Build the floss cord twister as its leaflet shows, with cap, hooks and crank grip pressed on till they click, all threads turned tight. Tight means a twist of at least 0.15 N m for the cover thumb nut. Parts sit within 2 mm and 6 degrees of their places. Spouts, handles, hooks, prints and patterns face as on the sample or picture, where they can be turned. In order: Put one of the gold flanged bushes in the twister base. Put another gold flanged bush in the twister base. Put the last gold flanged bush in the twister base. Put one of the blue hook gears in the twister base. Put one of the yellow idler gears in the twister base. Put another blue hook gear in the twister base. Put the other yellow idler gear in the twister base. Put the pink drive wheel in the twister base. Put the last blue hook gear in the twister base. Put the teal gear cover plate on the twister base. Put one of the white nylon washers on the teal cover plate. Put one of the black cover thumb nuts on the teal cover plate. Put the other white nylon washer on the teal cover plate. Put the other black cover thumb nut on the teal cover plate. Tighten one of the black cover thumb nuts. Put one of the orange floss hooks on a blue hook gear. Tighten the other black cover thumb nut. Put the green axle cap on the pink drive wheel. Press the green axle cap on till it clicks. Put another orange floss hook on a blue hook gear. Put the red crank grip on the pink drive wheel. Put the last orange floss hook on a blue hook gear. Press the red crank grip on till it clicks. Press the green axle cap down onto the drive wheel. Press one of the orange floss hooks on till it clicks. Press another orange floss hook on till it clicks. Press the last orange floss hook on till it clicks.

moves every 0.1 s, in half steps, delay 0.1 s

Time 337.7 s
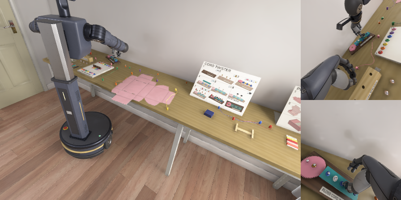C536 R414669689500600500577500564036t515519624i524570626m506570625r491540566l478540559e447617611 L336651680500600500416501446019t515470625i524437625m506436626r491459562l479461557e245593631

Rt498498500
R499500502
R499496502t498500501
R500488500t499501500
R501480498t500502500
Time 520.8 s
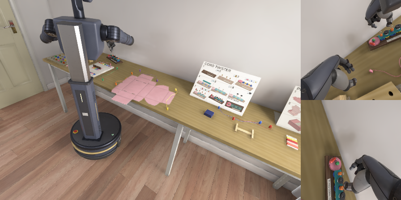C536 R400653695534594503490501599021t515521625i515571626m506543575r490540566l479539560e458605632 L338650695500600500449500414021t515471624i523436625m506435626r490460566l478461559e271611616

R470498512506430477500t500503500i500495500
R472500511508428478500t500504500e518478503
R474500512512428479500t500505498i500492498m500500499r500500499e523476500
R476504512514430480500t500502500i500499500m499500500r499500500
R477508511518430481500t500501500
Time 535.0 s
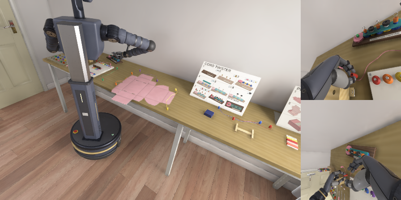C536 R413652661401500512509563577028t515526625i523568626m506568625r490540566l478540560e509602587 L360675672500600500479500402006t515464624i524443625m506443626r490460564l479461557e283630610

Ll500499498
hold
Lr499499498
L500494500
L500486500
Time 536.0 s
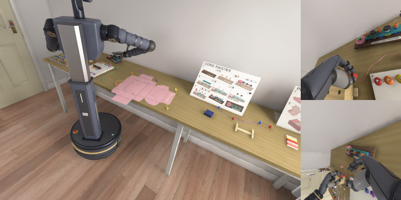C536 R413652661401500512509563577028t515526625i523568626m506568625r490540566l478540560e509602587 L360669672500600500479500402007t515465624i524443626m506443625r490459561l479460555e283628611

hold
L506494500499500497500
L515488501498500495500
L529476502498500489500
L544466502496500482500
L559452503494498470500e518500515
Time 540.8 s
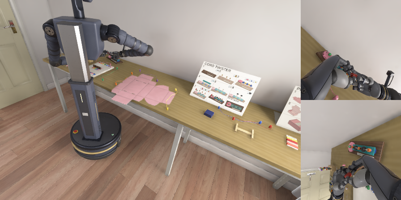C536 R403652662401500512509563577009t515534625i524559626m506559626r490540566l478540560e505612587 L395652663599500488488500401007t515465625i524443625m506444625r490458560l479460555e297652581

Rt500505498i499497499m500500499
Rr500500497l501500497
Rr500500497 Lt501495499i500501500m500503499r500500501
Rt501504499l500500498
hold
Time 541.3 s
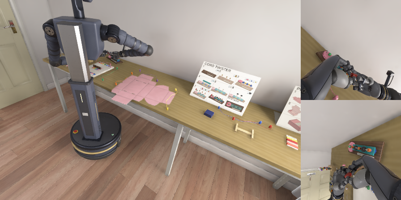C536 R403652662401500512509563577009t515535624i524559626m506559625r490540562l479540556e505612587 L395652663599500488488500401007t516465625i524443625m507444625r490458560l479460555e297652582

Lt500497499m500502499
Lt500499500i500501500m500501500
Rr500501499 Lt500501500i500499500m500499500
Lt500502500i500497500m500498500
Lt500503500i500496500m500496500
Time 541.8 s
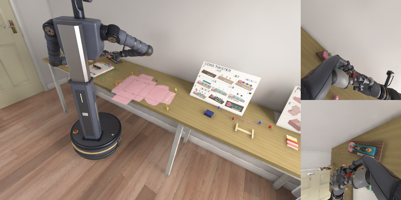C536 R403652662401500512509563577009t515535624i524559626m506559625r490540561l479540556e505612587 L395652663599500488488500401009t516467625i524443625m507443625r490458561l479460555e297652581

Lt500504500i500495500m500495500
Lt500505500i500494500m500493500r500500502l500500502
Lr500501503l500501503
Lt500502499r500502503l500502503
Lr500501503l500501503
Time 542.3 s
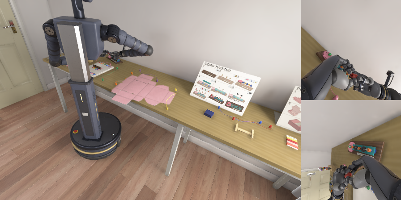C536 R403652662401500512509563577009t515535624i524559626m506559625r490541561l479540556e505612587 L395652663599500488488500401022t515472625i524435625m507435625r490459564l479461558e297652582

L498500499
L491500501r500500502
L484500503
L473500503
L464498504
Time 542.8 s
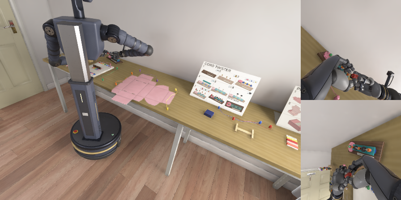C536 R403652662401500512509563577009t515535624i524559626m506559625r490541561l479540556e505612587 L392652664599500488488500401022t516472624i524435625m507435625r490460566l478461560e295651581

L460494504t499500500
L462488505
L471484504
L480482503
L489488500
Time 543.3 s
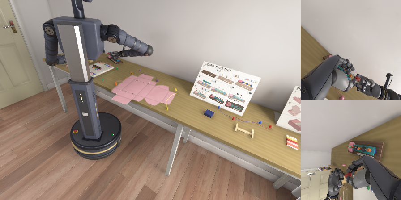C536 R403652662401500512509563577009t515535624i524559626m506559625r490541561l479540556e505612587 L383649665599500488488500401022t515472624i524435625m507435625r490460566l478461560e290649580

hold
L500498500
hold
R498500499499500497500 L500500500
R494498500500500496500i499495498l500501499 L494500500499502502500
R487494501499498491500e498496512 L483500500500502504500
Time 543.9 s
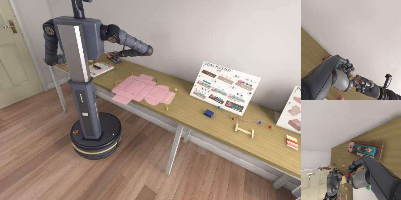C536 R403652662401501512510563577009t515535624i524559626m506559625r490541561l479540555e504612587 L382649665599500487487500401022t515472624i524435625m507435625r490460566l478461560e288649580

R474490505497496480500e493490530 L466498500502502511500
R465486513497496469500e485486546 L451498501503502520500
R461486520496494458500i500496499e477480562 L435498503505504534500
R464486529497492452500t502505498e468474575 L426498504507506543500
R470488536496490447500 L426498509509506550500e406396542
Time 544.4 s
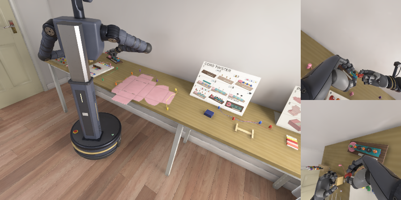C536 R395650666405531507525560576009t515535624i524558626m506559625r490541560l478541555e500608600 L368649665596524485484500401022t515472624i524435625m507435625r490460566l478461560e271635585

R474490542496490447500t502506498r499501499 L432498515508506552500e425398542
R480492548498492448500l500500499 L438498522510506553500
R482496553498492448500t501505499 L445502527511506555500
R487498559500492449500r500500499 L452504531511506555500
R489500564500492449500 L458506540511506555500
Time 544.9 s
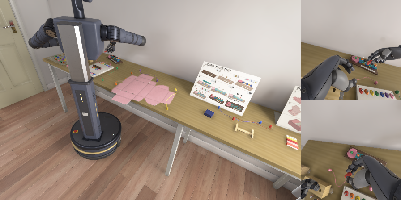C536 R390650679430571499544544578009t516535624i524559626m506559625r490542559l478541554e484599621 L352651671572568485479500402022t515472624i524435625m507435625r490460566l478461560e258615594

R493506566501492451500 L464508546511506555500
R494508568502492454500e418466555 L468510552514506554500
R496512569502494454500e414466549 L472512558515506552500
R498514570504494455500 L476514566513506550500
R500522568504492455500 L477516573512506547500
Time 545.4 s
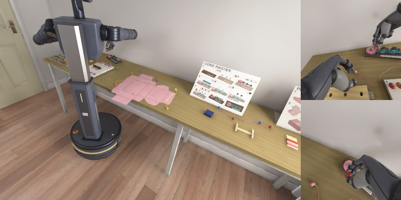C536 R390653697466594497553521582009t516535624i524559626m506559625r490542559l478541554e461591635 L341655686530595491474500403022t515472624i524435625m507435625r490460566l478461560e265612607

R502526565505492457500i498495498m500499500 L480520576514506544500
R501530554506494462500 L485520569510504536500
R501534539506496468500 L488516560507502526500
R501530522504498478500 L491510541507502515500
R499520508503498486500 L495506526505500508500
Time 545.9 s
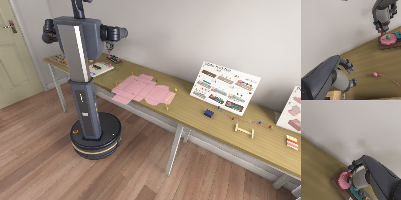C536 R391661710498600499552502585009t515535624i523559625m506559625r490542559l478541554e441592639 L336660703502600499470499404022t515472624i524435625m507435625r490460566l478461560e275612619

R499510502 L498504510502500505500
L501500503
hold
hold
R501510498502500501500
R501520496504500501500
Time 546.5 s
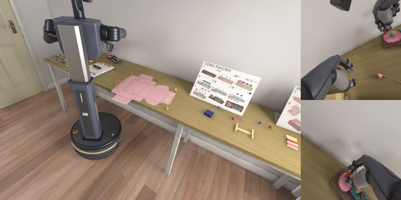C536 R391663710500600500552500586009t515535624i523559625m506559625r490542559l478541554e439593639 L335660704500600500470499404022t515472624i524435625m507435625r490460566l478461560e276612620

R501520498
R500512500e496500500
R500508500
R500506500
R500506500
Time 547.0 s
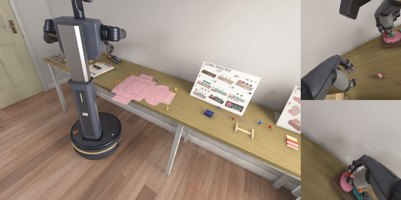C536 R391667710500600502551499586009t515535624i523559625m506559625r490542559l478541554e439594638 L335660704500600500470500404022t515472624i524435625m507435625r490460566l478461560e276612620

R500508500
R501508498
R501508498
hold
hold
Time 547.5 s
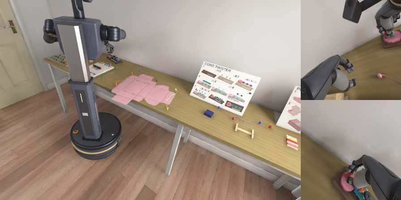C536 R391669710500600502552499586009t515535624i523559625m506559625r490542559l478541554e438595638 L335661704500600500470499404022t515472624i524435625m507435625r490460566l478461560e276612620

R500500500
hold
Rt501504499i500496499
Rt500501500i500499500
R500498500t500499500i500501500m500501500
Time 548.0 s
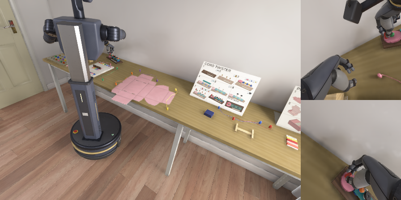C536 R391669710500600502551499586009t515535624i524559626m506559625r490542559l478541554e438595638 L335660704500600500470499404022t515472624i524435625m507435625r490460566l478461560e276612620

R500494500t500498500i499502500m500502500
R500492500t500497500i499503500m500504500
R500486500t500496500i500504500m500505500
R501480498i500504500m500503500r500500501l500500501
R500478494m500502500r500500503l501499503
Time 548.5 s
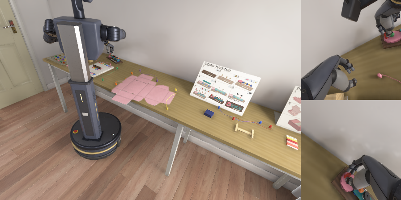C536 R391667710500600502551499586017t515531624i523563626m506563625r490542559l478541554e439594639 L335661704500600500470499404022t515472624i524435625m507435625r490460566l478461560e276612620

R500480489r500500504l501498503
R498488478t500499500l501499504
R498496471r500500502l500499502
R498500478r500500502l500500502
hold
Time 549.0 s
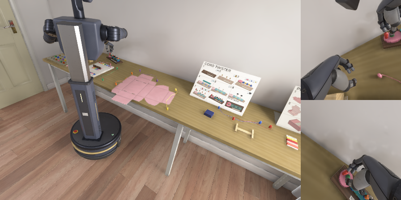C536 R391663705500600502551499586020t515529624i523565626m506564625r490541563l479539558e443592639 L335660704500600500470499404022t515472624i524435625m507435625r490460566l478461560e276612620

Rr500500502
Rr500499501
Rr500499501
R499502502498500499500r500499501
R501504503
R499510502498500499500
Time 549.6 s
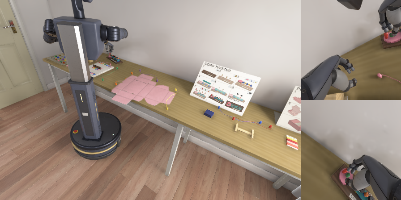C536 R391664705500600501552499586021t515529624i523565626m506564625r490540566l478539559e442593639 L335660704500600500470499404022t515472624i524435625m507435625r490460566l478461560e276612620

R500516500
R499518497i501500500l500500501
R500524496i501501500 L500500500
R501532496e492508499
R501536496496500500500i501504501
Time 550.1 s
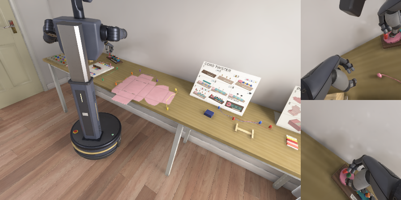C536 R391665705500600502552498586019t515529624i523561624m506564625r490540566l478539560e441594638 L335660704500600500470500404022t515472624i524435625m507435625r490460566l478461560e276612620

R500536496
Ri501507503
Ri501509504
Ri501510504
Ri501511504
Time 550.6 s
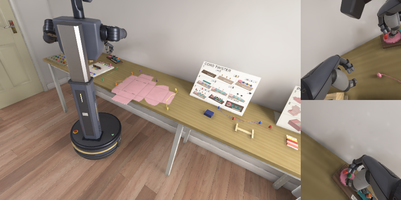C536 R390665705500600503552497586018t515529624i523560623m506564625r490540566l478539560e441593639 L335660704500600500470500404022t515472624i524435625m507435625r490460566l478461560e276612620

R502542494i502511504
R502548494i502512504
Ri502513504
Ri503515505
Ri503516505
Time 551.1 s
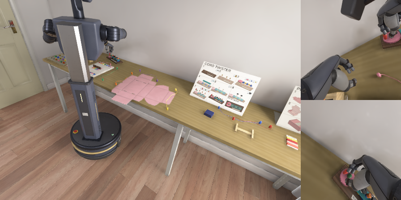C536 R390665705500600504552496585018t515529624i523560623m506564625r490540566l478539560e441594638 L335660703500600500470500404022t515472624i524435625m507435625r490460566l478461560e276612620

hold
Ri502512502
Ri499496499m500505503
Ri498494498m501507505
R501512498i498492497m501508505
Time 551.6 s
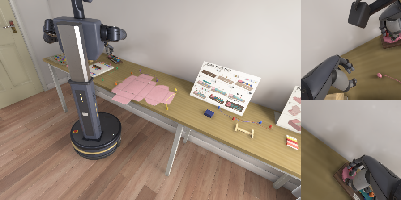C536 R390670705501600501552499586022t515529624i525572628m506559622r490540566l478539560e440595638 L335660704500600500470500404022t515472624i524435625m507435625r490460566l478461560e276612620

R503498499i499494498m501509505
R503480499m501510505
R502466501m501510505
R499458502m500502501
R500472500m500497498
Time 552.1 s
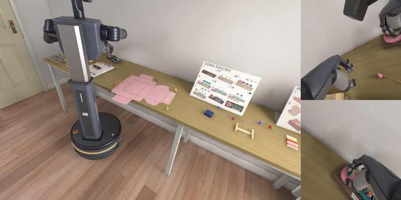C536 R391665704500600500552500586023t515529624i524565625m507570628r490540566l478539560e442592639 L335661704500600499470499404022t515472624i524435625m507435625r490460566l478461560e276612620

Rm499495497
R500500500
R500500500
R502500501t500499500i500501500m500501500
R508498512m500501500
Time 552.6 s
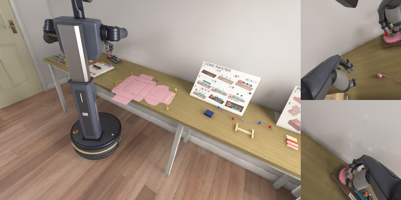C536 R391662704500600500552500586021t515529624i524565625m506565625r490540566l478539560e442592639 L335660704500600500470499404022t515472624i524435625m507435625r490460566l478461560e276612620

R516498525
R520500531
R520502531
R512512519
R504522506
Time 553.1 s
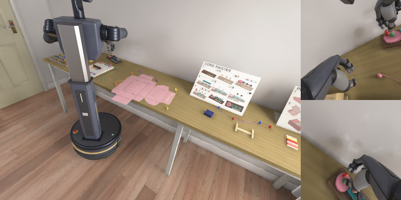C536 R395662711500600500552500586023t515528624i524565625m506566625r490540566l478539560e441593639 L335660704500600500470499404022t515472624i524435625m507435625r490460566l478461560e276612620

R501528498e494510498
R500526500e493508497
R500516500
hold
hold
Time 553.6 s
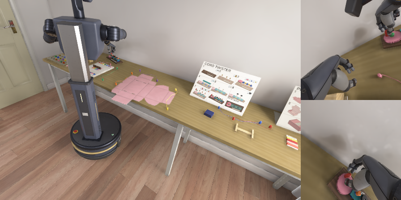C536 R395668711500600500552500586023t515528624i524565625m506566625r490540566l478539560e440595638 L335660704500600500470499404022t515472624i524435625m507435625r490460566l478461560e276612620

hold
Rt500505500i500495500m500495500
hold
Rt500505500i500495500
Rt500505500i500495500m500495500
Rt500504500i500495500m500495500
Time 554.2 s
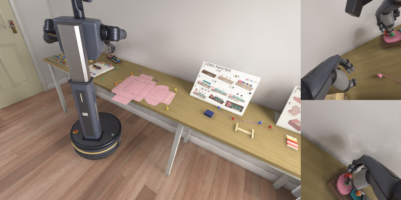C536 R395668711500600500552500586013t515533624i524560625m506561625r490540566l478539560e440595638 L335660704500600500470499404022t515472624i524435625m507435625r490460566l478461560e276612620

Rt500504500m500495500
Rt500503499i499499499m500500499r500500499l501500499
Rt501506498i499498499m500500499r500500497l501500497
R498502499
R496500499t501507498i500495499m500496499r500500497
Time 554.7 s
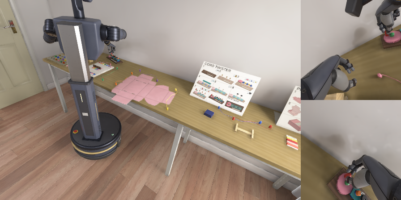C536 R395668711500600500552500586009t515536624i524559626m506559625r490540564l479539558e440595638 L335660704500600500470499404022t515472624i524435625m507435625r490460566l478461560e276612620

R493500497r500500497l500500497
R490500498
R489500496
R489500494r500501498l500501499
R489500494
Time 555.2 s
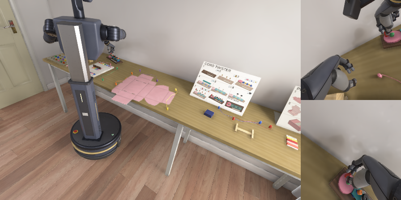C536 R393668711500600500552500586008t514536624i524557626m506559626r490540561l479539555e439595638 L335660704500600500470499404022t515472624i524435625m507435625r490460566l478461560e276612620

R489502494
R494502493
hold
hold
R500500500
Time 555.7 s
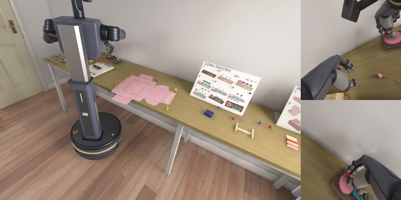C536 R391668710500600500552500586008t514536624i524557626m506559626r490541560l478540554e438595638 L335660704500600500470499404022t515472624i524435625m507435625r490460566l478461560e276612620

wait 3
Rt501503499i499498499m500498499
Rt501500500i500499500m500499500
Rt500498500i500502500m500502500
Rt500497500i500503500m500503500
Rt500496500i500504500m500504500
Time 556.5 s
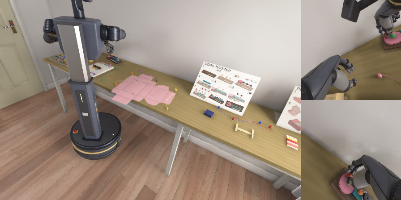C536 R391668710500600500552500586010t514534624i525558626m506560626r490541560l478540554e438595638 L335660704500600500470499404022t515472624i524435625m507435625r490460566l478461560e276612620

Rt500494500i500508500m500506500r500500502l500500501
Ri500506500m500504500r500500503l500499502
Rr500500504l500499504
Rt501499500i499501500l501499504
Rr500500502
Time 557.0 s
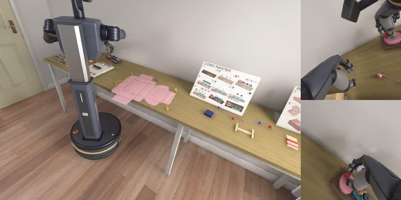C536 R391668710500600500552500586023t514528624i524566626m506566626r490541563l478539557e438595638 L335660704500600500470499404022t515472624i524435625m507435625r490460566l478461560e276612620

R500494500r500500502
R500484500l500500501
R502478501
R500476500r500500501
R498480499
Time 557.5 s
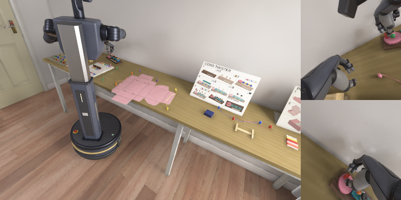C536 R392665710500600500552500586023t515528624i524566626m506566626r490541565l479539559e439593639 L335660704500600500470499404022t515472624i524435625m507435625r490460566l478461560e276612620

hold
hold
hold
R503498499
R503500497
R501510496
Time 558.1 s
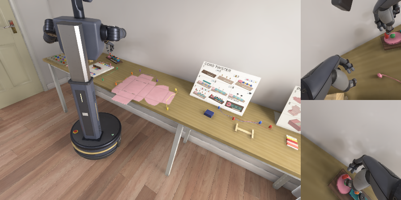C536 R392663710500600500552500586023t515528624i524566626m506566626r490541566l479539560e440592639 L335660704500600500470499404022t515472624i524435625m507435625r490460566l478461560e276612620

R501524498
R500530500
R500528500
R498518499
R500506500
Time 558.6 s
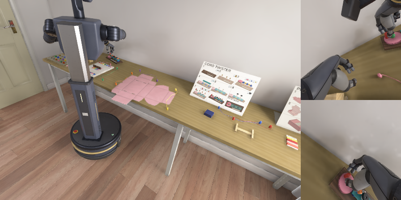C536 R392669709500600500552500586023t515528624i524566626m506566626r490541566l479539560e438596638 L335660704500600500470499404022t515472624i524435625m507435625r490460566l478461560e276612620

hold
hold
Rt500505500i500494500m500494500
hold
Ri500494500m500494500
Rt500504500i500494500m500494500
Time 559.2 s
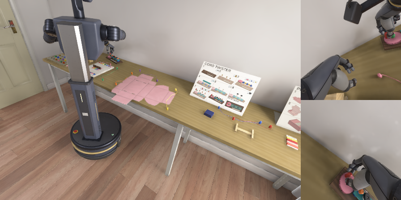C536 R392669709500600500552500586014t515532624i524561626m506561626r490541566l479539560e438596638 L335660704500600500470499404022t515472624i524435625m507435625r490460566l478461560e276612620

Rt500504500
Rt500504500
Rt500503499i500498499m500498499
Rt500506498i499497498m500497498r500500497l500501498
R499500497l501500497
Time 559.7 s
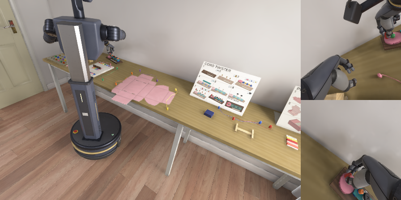C536 R392669709500600500552500586009t515534625i524558626m506557626r490541566l479539560e438596638 L335660704500600500470499404022t515472624i524435625m507435625r490460566l478461560e276612620

R497500497t501508498i499495499m500495498
R495500496t501507498r500500497l501500498e497492501
R493500495l500500498
R493500495
Rr499501498l500501498
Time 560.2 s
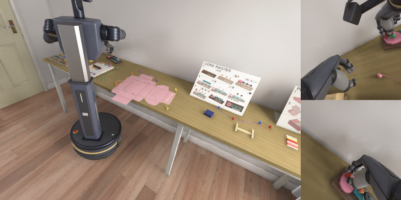C536 R391669709500600500552500586008t514534624i524557626m507557626r490540561l479539556e437595638 L335660704500600500470499404022t515472624i524435625m507435625r490460566l478461560e276612620

R499500497
hold
hold
Rt501503499i499498499m500498499
Rt499500500i500499500m500499500
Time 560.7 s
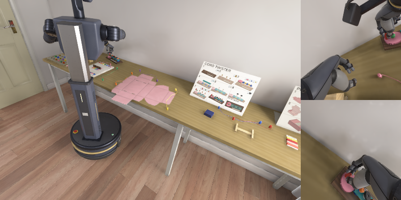C536 R390669709500600500552500586008t514534624i524557626m507557626r490541560l479540554e437595638 L335660704500600500470499404022t515472624i524435625m507435625r490460566l478461560e276612620

Rt500499500i500502500m500502500
Rt500497500i500503500m500503500
Rt501496500i500504500m500504500
Rt501493500i500509500m500509500r500500502l500500501
Rt501496500i500507500m500507500l500499502
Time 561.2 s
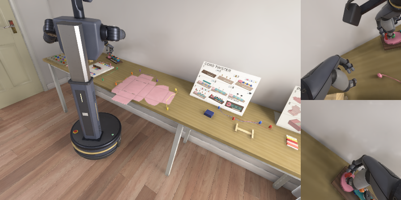C536 R390669708500600500552500586015t514531624i524561626m507561626r490541560l479540554e437595638 L335660704500600500470499404022t515472624i524435625m507435625r490460566l478461560e276612620

Ri500504499m500504499l500499504
Rr500500502l501499504
Rr500500502
R500494500r500500502
R501484498r500500502l500500501
